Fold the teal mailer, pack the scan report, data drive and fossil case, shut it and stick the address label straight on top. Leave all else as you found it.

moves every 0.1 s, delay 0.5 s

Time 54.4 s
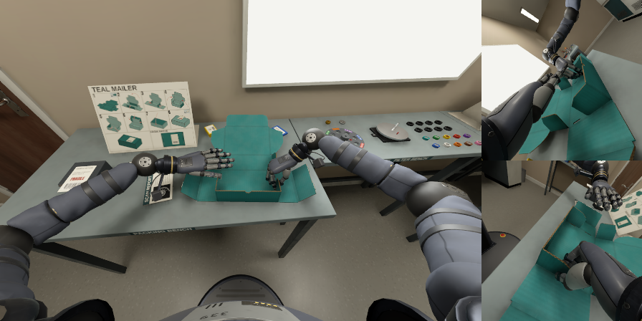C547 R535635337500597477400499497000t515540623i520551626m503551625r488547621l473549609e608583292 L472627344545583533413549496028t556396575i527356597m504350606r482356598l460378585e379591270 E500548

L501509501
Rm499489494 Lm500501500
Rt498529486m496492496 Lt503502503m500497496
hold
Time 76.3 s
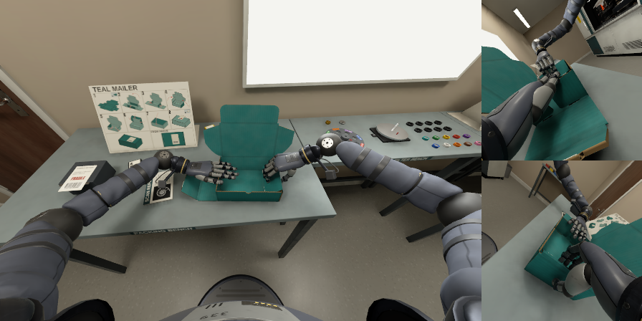C547 R534628340479598501402479498037t516524624i521576624m504577625r488573622l473571610e618581284 L475639341549587491413549502027t551395574i527356597m504350606r482356598l460376584e392597284 E500548

Rr500499500
Rl500500499 Lt500501502
R501502503500500500500r500499500 L501501503500500500500
Ll500501502
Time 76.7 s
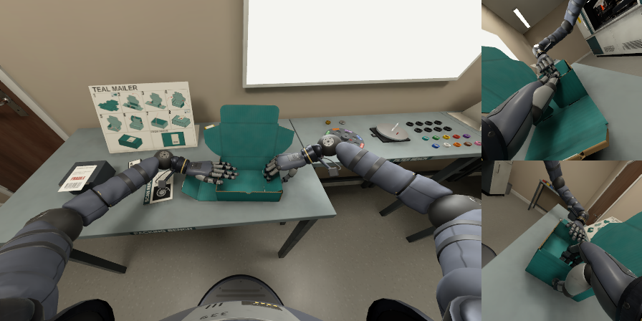C547 R534629340467594489406467497039t516524624i521578625m504579625r487577622l473572610e615585285 L476639341549587491413549502027t551395574i527356597m504350606r482356598l460377585e392597284 E500548

R502504502499500499500l500499500 Lt499500501
Rt500502500i500495500m500497500r500499500
Rt500502499m500496499 L500503500l500503503
Lt499500500l499501500
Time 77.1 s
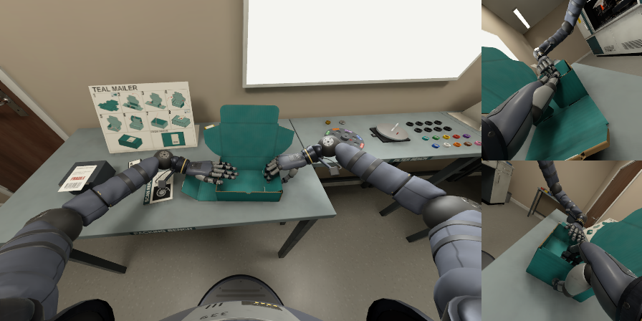C547 R534630340465593487407464497040t516525624i521579625m504579625r487578621l473573609e615586285 L475639341549587492413549502027t552395574i527356597m504350606r482356598l461377585e392597284 E500548

R505516498496499499500 L500506500498500502500l500503502
R508531495491498500500r500499500 L499509499497500502500t499500500l499499499
R509535494491498499500t500501500i500494499 L499509499497500502500t499500500
R508534495494498497500t500502500i500491499r500499500l500499500 Ll500499499
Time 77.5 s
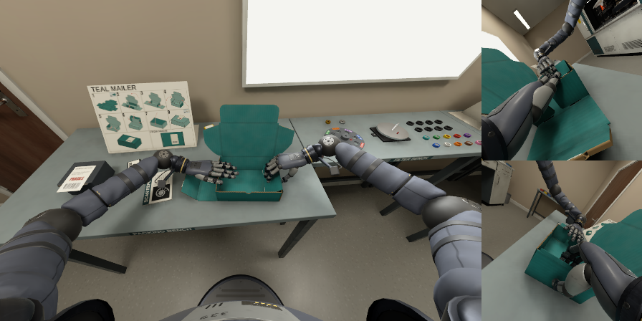C547 R534629340464592487407464497038t516523624i521576625m504577626r487577622l473572609e614586284 L475638341550587492413550503028t552396575i527356597m504350606r482356598l460378586e391597283 E500548

R508533495t500503500i500489499m500491500r501499500l500498501 Lt500500501l501500500
R508534495t500504500
R508534496t500505499i500486499r500498500l499497501 Ll501501501
R507535496t500506499i499484499r500498500l499498500 Ll500502502
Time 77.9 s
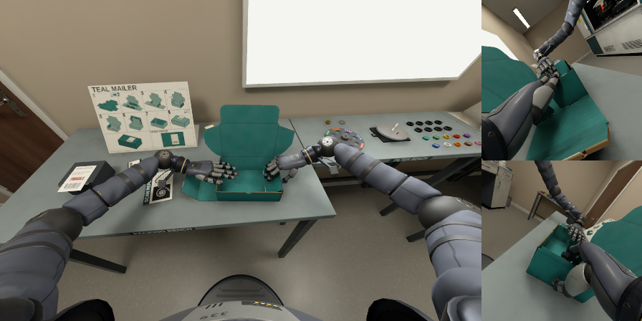C547 R534632340462590481408461498041t516524623i521580626m504580625r487580621l473575609e612588286 L475639341549587491413549502027t551395574i527356597m504350606r482356598l460377585e392597284 E500548

R507535495t500506499m500487499r500498500l499498500 Lt500501502m500501500l500502503
Rt500507499i499482499 Lt501502502m500497496
Rt500508499i500481499m500485499r500498500 Lt499501502m500496495l501502503
Rt500508498i500480498 Lt501502502l501502502
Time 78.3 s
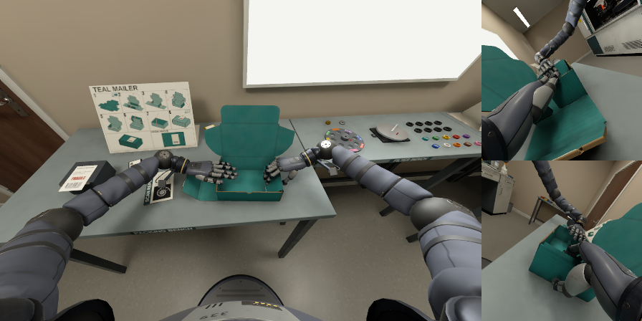C547 R534634340460589480409458497043t516526623i521583625m504584625r488583621l473579609e611590286 L475639341549587491413549502026t551394574i527356597m504350606r482356598l460376583e392597284 E500548

Rt500509498i500479498 Lt500501502
Ll501503503
Rt500511497i499477498m501483499
Ll501503503
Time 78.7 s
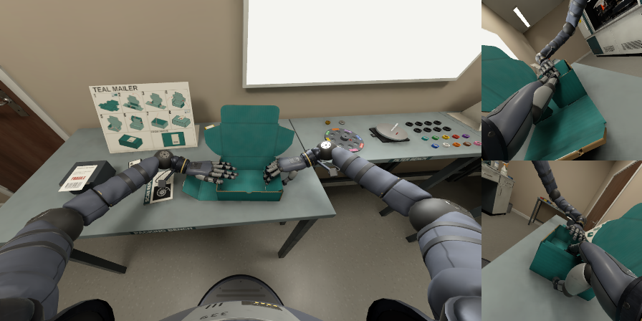C547 R535634340459589480409458497043t516527623i521585625m504586625r487586621l473582609e611590286 L475639342549587491413549502026t551395574i527356597m504351608r482356598l459376583e392597285 E500548

Rt501513497i499476498m500482499 Ll501503503
R506534495 Ll501503503
R506535495t500511497i499477498m500483499 Ll501502503
R506536496t500510498
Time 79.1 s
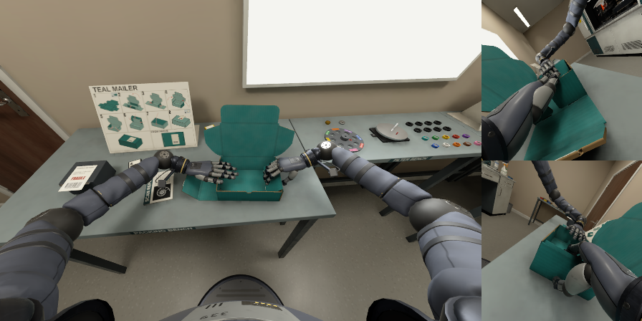C547 R535634340459589480409458497043t516528623i521585625m504586625r487586621l473582608e611590286 L475639341549587491413549502027t550394574i527356597m504350606r482356598l460378585e392597284 E500548

Rt500509498i499478498 Lt501501501
R501503504499500500500 L501503504499500500500l501501501
Ll501500501
hold
R502507501i500485499m500490499r500497500l500498500 Ll499499500
Ll499499499
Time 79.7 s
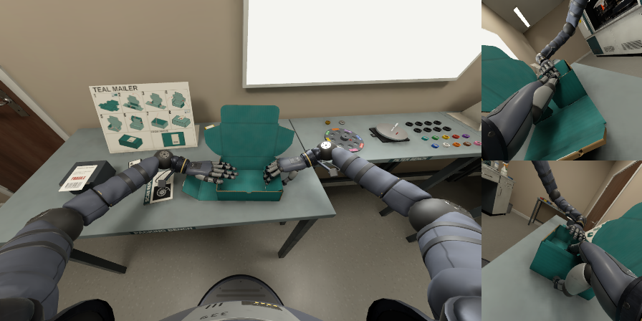C547 R535634341459589480410457497043t516529623i521586625m504586625r487586621l473582608e611590287 L475639342549587491413549502027t550395575i527356597m504350606r482356598l460379587e392597285 E500548

Ll499500500
Ri499486499 L501505501
R501501502503502498500t500506499i499493500m500495500r500499500l500499500 L501507501t499500500
R499491502508504496500t500499500i500500499m499500500r500501500l500501500 L500510500498500502500
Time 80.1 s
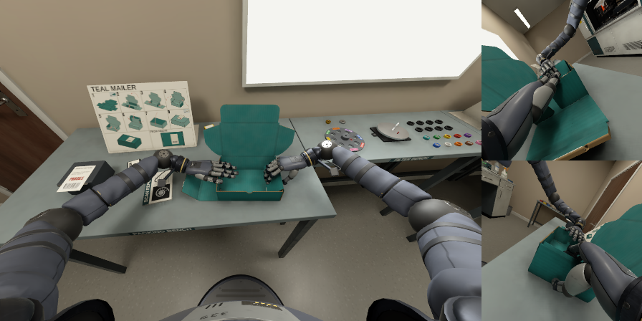C547 R534633340457588479410456497042t516524624i521581626m504582626r487583621l472579609e610590285 L475638341549587491413550502028t552395575i527356597m504350606r482356598l461377586e391597283 E500548

R498482502511506495500t500499500i500502500m500502500r500502500l500502500 L500511499
R497476501512506496500t500499500i500503500m500503500r500503500l500504500e517482491 L499511499l499501501
R497480501508504499500r500501500 Ll499502502
R499490502503502503500r500497500 Ll499503502
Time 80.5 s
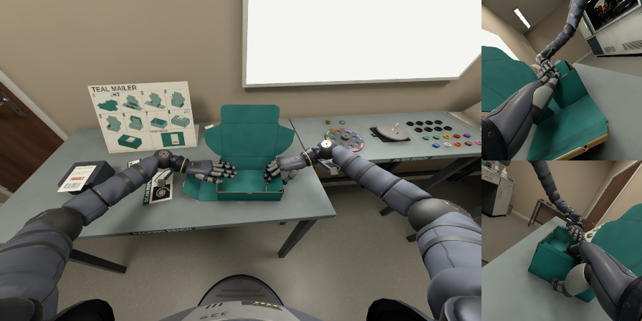C547 R534633340458588480410457497043t516524624i521581626m504582626r487582621l473578609e611590285 L475638341549587491413550502028t552395575i527356597m504350606r482356598l460376585e392597283 E500548

R501496504501501506500 Ll499503502
R502498504500500507500t500504499m500500499 Ll499502501
R507495503499500507500 Lt500501502l498501499
R514491502499500506500t500505499 Lm500501500l498500499
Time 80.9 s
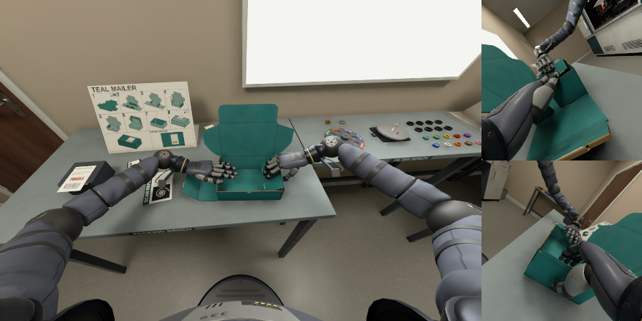C547 R533625341463593497407463497050t516519624i521584626m504585626r487584621l473581609e617584281 L475639341549587492413549502027t551395574i527356597m504350606r482356598l461375583e391597283 E500548

R521489501t499499500i500503499m500495499l500501500 Lm500497496l498500498
R525490501500500501500t499502500i500500499m500498499 Lt500501502m500496495l499499497
R527493501t499505500i500498500 Ll499498496
R528497501t500504500i500495500m500499500 Ll498497495
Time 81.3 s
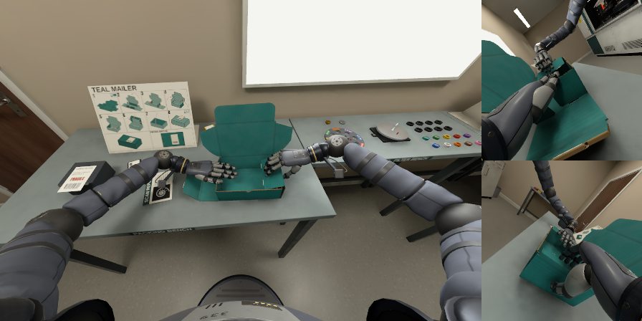C547 R533623341455589499411455498052t516518624i521585626m504585626r487581621l473582609e618586279 L475639341549587492413549502027t551395573i527356597m504350606r482356598l461379587e391597283 E500548

R528499501t500492501i500495500 Ll498497494
R528499501e507492494 Lt501502503l498497494
R527498501500500499500m500499501e507491495 Ll499498495
R526494502500500497500e506490496 Ll499498494
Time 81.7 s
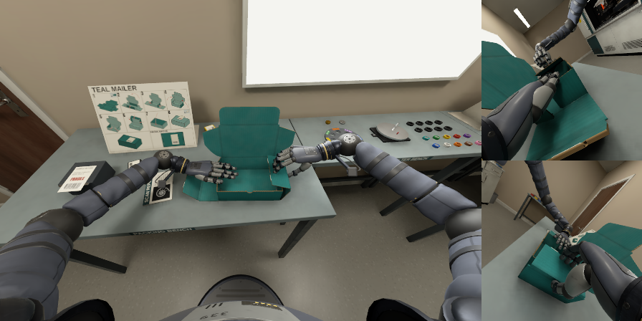C547 R543617341451587499413451498049t515520624i521585625m504582625r487581621l473582609e621584275 L475639341549587492413549502026t550394574i527356597m504350607r482356598l460378587e391597283 E500548

R522488502500500493500 Ll499498495
R517481501500500488500 Ll499498495
R512480500500499487500 Ll500503501
R509483500500500489500 Ll500502502
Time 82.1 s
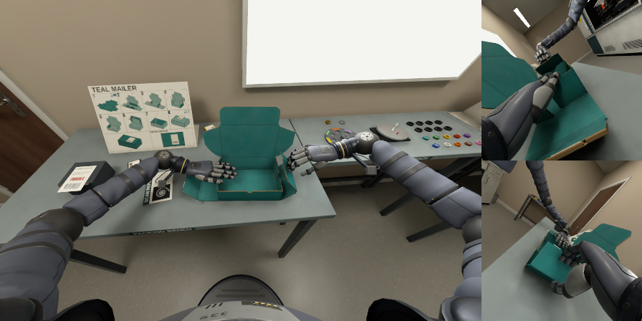C547 R555616341451587499413451498051t515515625i521580625m504581625r487581621l473582609e625580272 L475639341549587491413549502026t549394574i527356597m504350606r482356598l459375582e392597283 E500548

R506490500500500494500 Ll501502503
Ll501501502
R501500501499500499500 Ll501501504
Ll501502504
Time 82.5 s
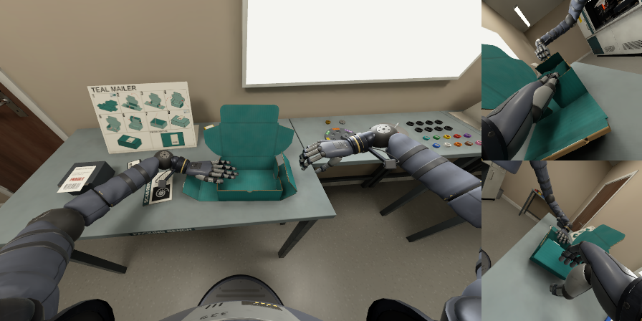C547 R565610341463593499407463498052t515514625i521580625m504581626r487581621l473582609e627574271 L475640341549587490413549501026t548394574i527356597m504350606r482356598l458372576e392597283 E500548

R499500501500500500500 Ll500502504
Ll500503504
Lt502501501
Ll500502503
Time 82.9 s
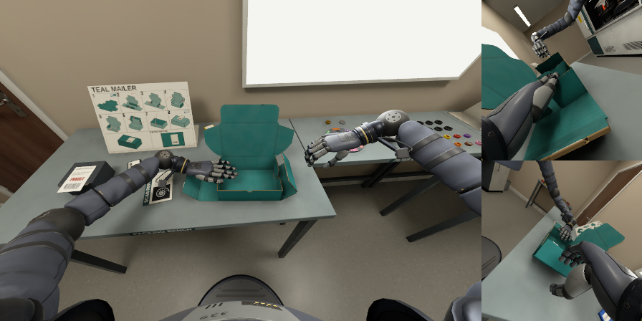C547 R567606341470595499405470498052t515514625i521580625m504581626r487581621l473582609e627572271 L475640341549587490413549501026t548394574i527356597m504350606r482356598l459374578e392597283 E500548

R499490500 Ll500502503
R498475499501499502500t500502500i500498500m500498500r500499500l500497500 Lt502502502l500502504
R497464501500503502500t500510500i500490500m500489500r500490500l500489500
R495462505497508502500t500512500i500488500m500487500r500488500l500488500
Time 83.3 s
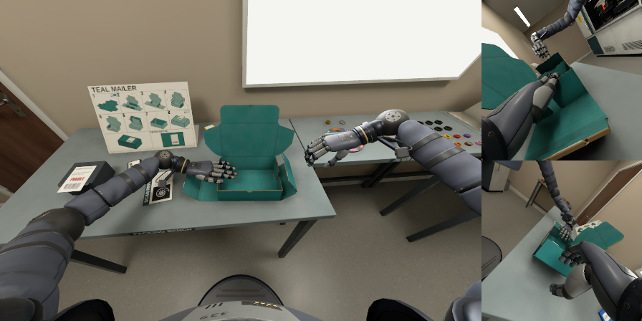C547 R567606341470596499405470498052t515514625i521580625m504581626r487581621l473582609e627572271 L475640341549587490413549501026t548394575i527356597m504350606r482356598l460375582e392597283 E500548

R493471509495512503500t500504499i500498500m500499499r500493500l500495500 Lt502501501l500502502
R491484512494516503500t500501499i500499500m500498499l500499500 Ll500502503
R491492512494517503500t500501500i500499500m500498500r500498500l500498500e504493495
R491494511494517503500t500507499i500494499m500495500
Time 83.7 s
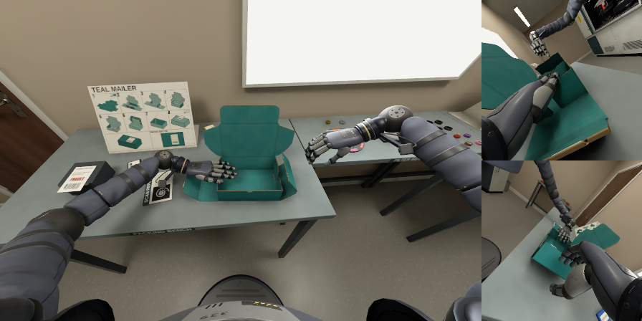C547 R567599341469595500405469497050t515515625i521579625m504579626r487580621l473580609e628570271 L475640341549587491413549501026t548394574i527356597m504350606r482356598l460375583e392597283 E500548

R491495511494517504500t500511498i500493499m500496499 Ll499503503
R491496512494517504500t499500500i500501500m501500500 Ll499504504
R491496512494518503500t500501500i499500500m500499500 Ll499503502
R490495512495518503500t500497501i500501501m500501501
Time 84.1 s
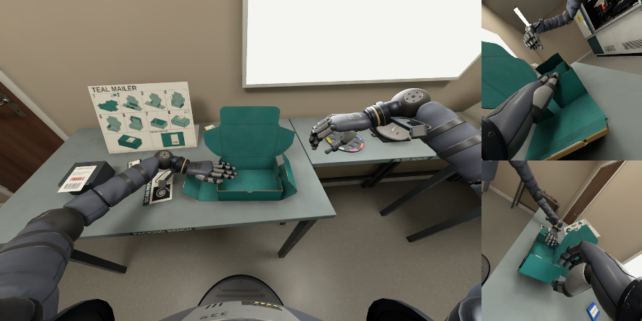C547 R563588344465594499408466519035t515522624i521572625m504572625r487571621l473572609e629567271 L475640341549587491413549502026t549394574i527356597m504350606r482356598l460376584e392597283 E500548

R490494511495517503500t501503500i500497500m500499500 Lt501502502m500501500
R491495511494517503500t500498500i501500500 Lm500497496
R491495511494517503500 Lm500496495l500500501
R491495511494517503500i500501500 Lt503502503
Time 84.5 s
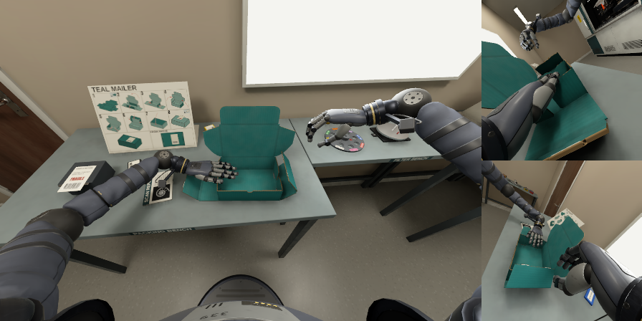C547 R559585349460592500418464545025t515528624i521567625m504568625r487568621l473570609e630566269 L475639341549587491413549502026t549394574i527356597m504350606r482356598l460378586e392597283 E500548

R490495511494517504500 Lt502501503
R490495511494518504500 Lt502502502
R490495511494518503500
R489494512495517503500
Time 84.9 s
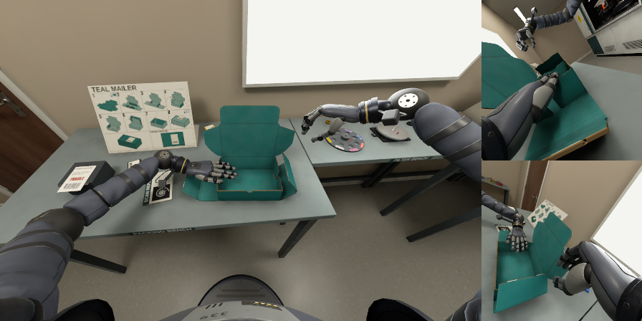C547 R555583353457590503435466568024t515528624i521566625m504567625r487568621l473570609e630564269 L475640341549587491413549501026t548394574i527356597m504351608r482356598l460378586e392597283 E500548

R485492512495517502500 Lt501501502
R481490513496518500500 Ll500502502
R472484513500517496500e484490528 Lt500500502
R464478514505514492500e477487536
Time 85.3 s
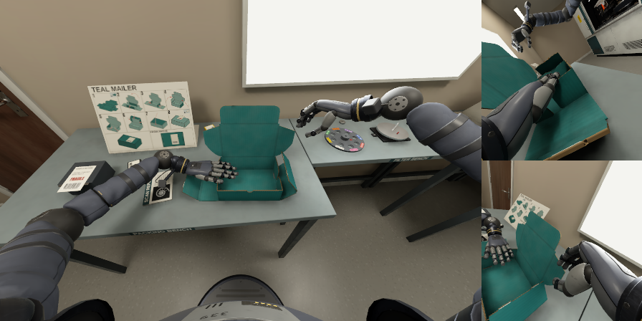C547 R551580358453588507456470585026t515526624i521567625m504567625r487568621l473570609e629562271 L475639341549587491413549501026t549394575i527356597m504350606r482356598l460377585e392597283 E500548

R458473513508511489500 Lt502502501
R456472512510509487500 Lt504503501l500502502
R456473512511508486500 Lt505503502
R457474512510507486500 Ll499502502
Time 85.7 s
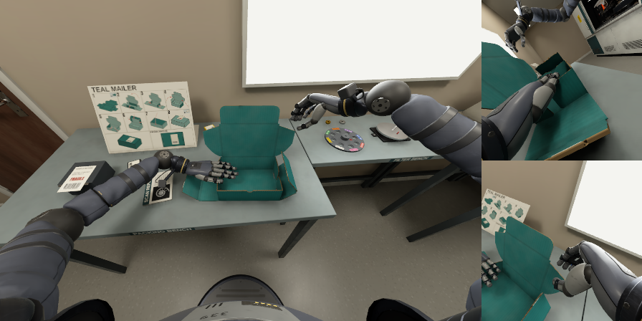C547 R544576363455588514480475595026t515526624i521567625m504567625r487568621l473570609e624559280 L475640341549587491413549501026t548394575i527356597m504350606r482356598l460378585e392597283 E500548

R462486512509506488500e458480529 Ll499502503
R470504512508505491500e467491520
R483518509506503494500 Ll500501502
R495525504503501498500 Lt501501502l499500500
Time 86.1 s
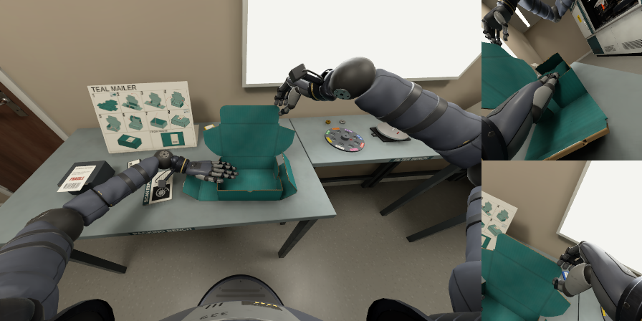C547 R526564369474591531490465593026t515526624i521567625m504567625r487568621l473570609e609552298 L475639341549587491413549501026t549394574i527356597m504350606r482356598l461378586e392597283 E500548

R501527500502500500500
R501525498 Lt502502502
R500517498 Lt500502501l500501500
Lt501502501l500501501
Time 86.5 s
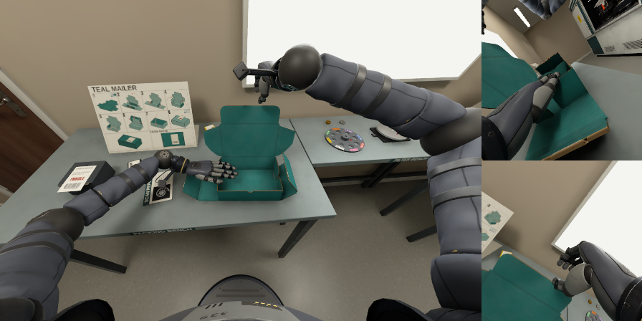C547 R512561374492589545491455589026t515526624i521567625m504567625r487568621l473570609e594548308 L475639341549587491413549501027t551395575i527356597m504350606r482356598l460378587e392597283 E500548

Lt504503502
Ri500499500m500499500r500499500l500499500 Ll500502502
R500501501t500503500i500496500m500496500r500496500l500495500 Ll500502502
R500501501m500496500
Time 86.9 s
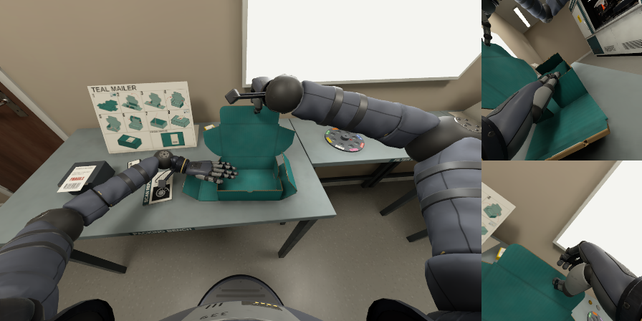C547 R512571373493588547491453588026t515526624i521567625m504567625r487568621l473570609e595554308 L475639341549587491413549501027t550394575i527356597m504350606r482356598l460377585e391597283 E500548

Rt500503500i500496500m500495500r500496500l500496500 Lt503502502l500502502
Rt500503500i500496500m500495500r500496500l500496500 Lt502502502m500501500l500502503
Ri500496500m500495500r500496500l500496500 Lt501501502m500497496
Rt500503500i500496500m500495500r500496500l500496500 Lt500501502m500496495
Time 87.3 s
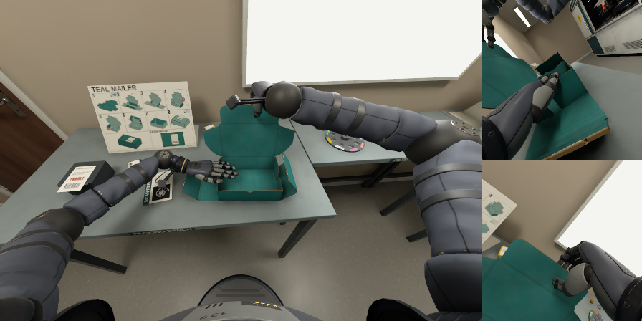C547 R512572373493588547491453588026t515526624i521566625m504566625r487568621l473569609e595554308 L475639341549587491413549501027t551395574i527356597m504350606r482356598l460378585e392597283 E500548

Rt500503500i500496500m500495500r500496500l500496500 Lt500501502l500501501
Rt500503500i500496500m500495500r500496500l500496500
Rt500504500i500495500m500495500r500496500l500496500
Rt500504500i500495500m500496500r500495500l500496500 Ll499500501
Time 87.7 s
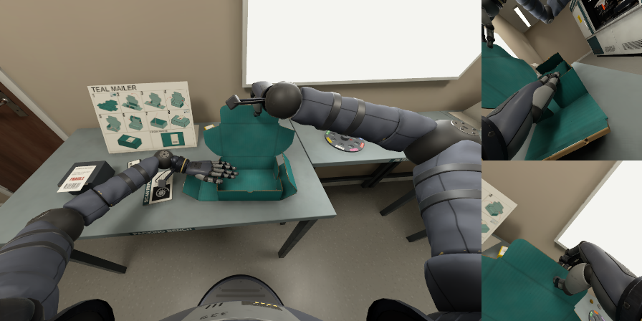C547 R512572373493588547491453588016t515530624i521561625m504560625r487562621l473563609e595554308 L475639341549587491413549501026t551395574i527356597m504352608r482356598l460378586e392597283 E500548

Rt500499500i500495500r500495500l500498500
Rt500503499i500498499m500500499r500493500l500499500
Rt501509498i499497498m500500499
Rt501514496i499496497m500499499 Ll500503503
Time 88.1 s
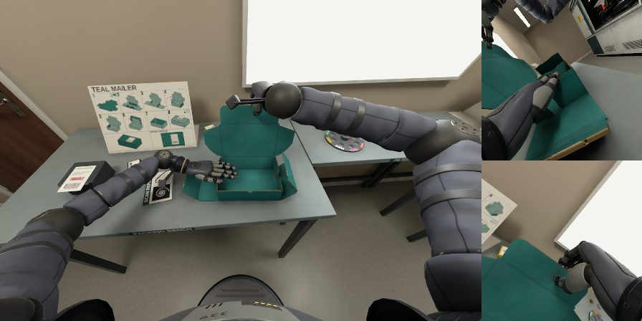C547 R512572373493588547491453588008t515533624i521556625m504554625r487557621l473558609e595554308 L475639341549587491413549501027t550394574i527356597m504350606r482356598l460378585e392597283 E500548

Rt501512496l500499500
Ri500495499m500497500r501497499 Ll500502502
Rt501510497m500497499
Rl501498499
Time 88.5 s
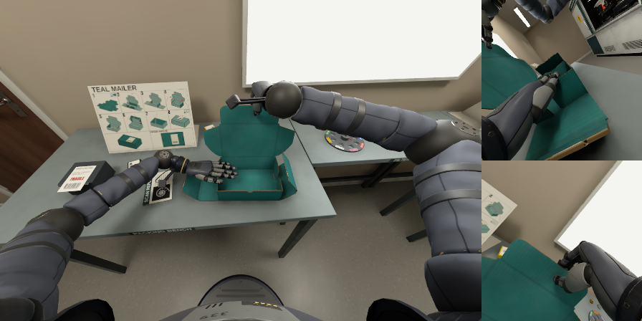C547 R512572373493588547491453588005t515532624i521554626m504551625r487550622l473556609e595554308 L475639341549587491413549502027t550395574i527356597m504350606r482356598l460376584e392597283 E500548

Ll500501501
R500501501501500500500m500499499
L500508499500499502500
Rl499500500 L499506500504496502500
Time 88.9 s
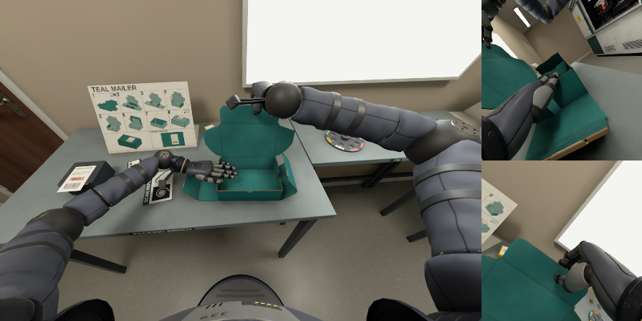C547 R512572373493588547491453588002t515535624i521553625m504551625r487550622l472556610e595554308 L475639341549587491413549501027t549394574i527356597m504350606r482356598l460378585e392597283 E500548

L498505502508492502500
L498503502511491502500
L498502502512491501500
Rt500511497m500497499l501499500 L498502503512491501500t502502503l500499500
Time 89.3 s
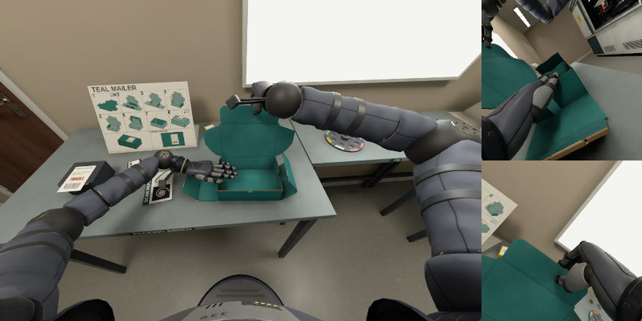C547 R512572373493588547491452587003t515534624i521553625m504550624r488549622l473555609e595554308 L475639341549587491413549501027t549394574i527356597m504350606r482356598l460377585e391597283 E500548

L498502503513490502500l500499499
L498502503513490502500
R500500499501500500500 L499502503511492502500
R500500493504500501500 L500504503507495502500t502503503
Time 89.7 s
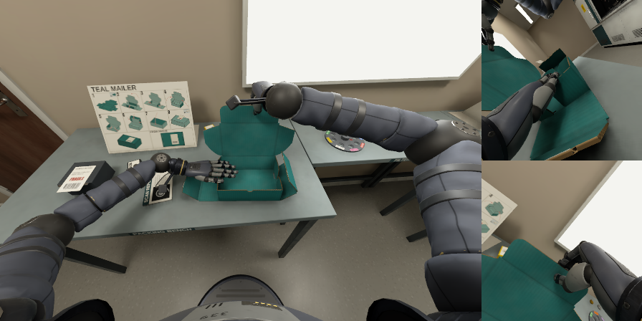C547 R512572373493588547491452587002t515535624i521553625m504550624r488549622l472556609e595554307 L474639343548588507412548497026t548394574i527356597m504350606r482356598l460378586e387597277 E500548

R500500487507500501500 Lt502503504
R500500482509500500500
R500500480510500500500e504503497 Lm500501500
R500501479510500500500e505503497 Lm500497496e499498501
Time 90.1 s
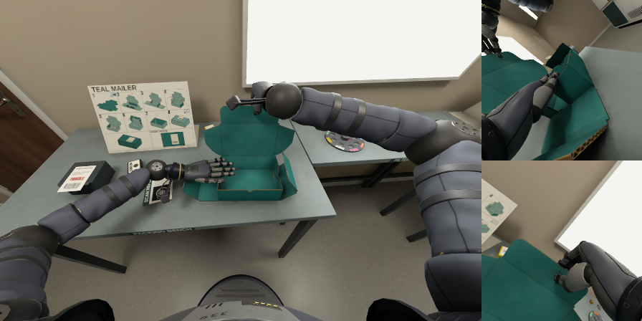C547 R512572373493588547491452587002t515535624i521553625m503550625r488549622l473555609e596554308 L473637345545585528413548493026t549394574i527356597m504350606r482356598l460377585e383597271 E500548

R500502479510500500500e504506497 Lm500496495
R501503480510501500500e502508499
R501504480509501500500e501510499
R500504483508500500500e500509499
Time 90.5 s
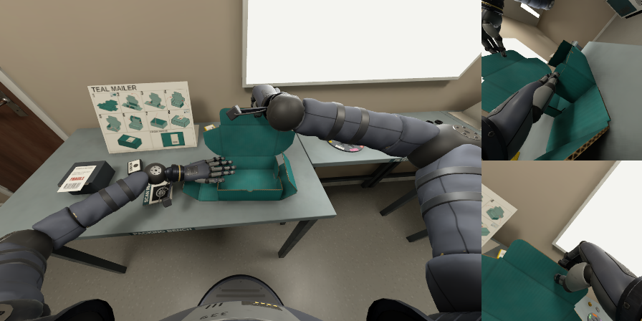C547 R512571367492582557491443581002t515535624i521553625m503550625r488549622l473555609e598556306 L473637346544584532413549492026t549394574i527356597m504350606r482356598l460377585e382597270 E500548

R500503488507500500500e499504500 L500507501500500501500
R500503494e500505500 L500508498495500501500
R499501499501500500500e500503500 L500508498490500501500
Re499500500 L501509498488503500500
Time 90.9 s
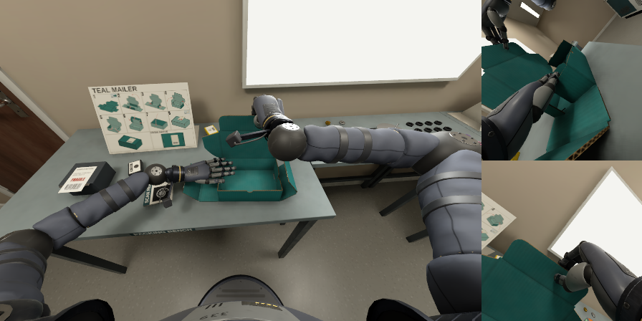C547 R512571357493572569491431572002t515535624i521553625m503550625r488549622l473555609e599559305 L473636346544584533413549492026t548394574i527356597m504350606r482356598l460377585e382596271 E500548

L502510497487506500500t502503503
L503509497488508500500
L503509498489508500500
L503508498491509500500t501502503
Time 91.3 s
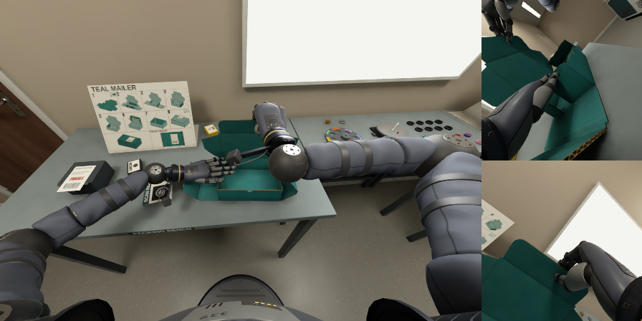C547 R512572353492567574491426566002t515535624i521553625m503550625r488549622l473555609e599562305 L473638345544585527413549490026t548394575i527356597m504350606r482356598l460377585e382596272 E500548

L503508499494510501500
L503507500495511501500
L503507500496510501500t500501502
L502507499498506501500
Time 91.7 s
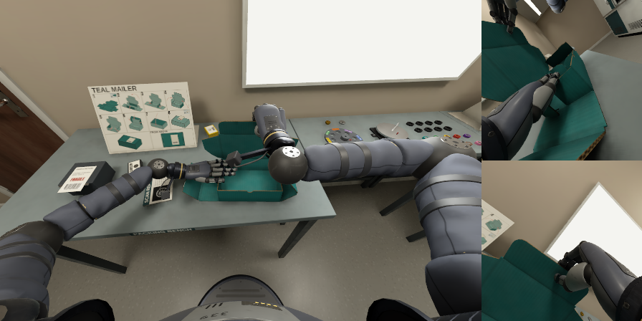C547 R512573353492567574491425566002t515535624i521553625m503550625r488549622l473555609e599562305 L475640343548587507413549489027t549395574i527356597m504350606r482356598l460377585e387597277 E500548

L500507499
Ll500502502
Ll500502503
R499501503499500500500t501507498i500497499m501498499 Lt501501501
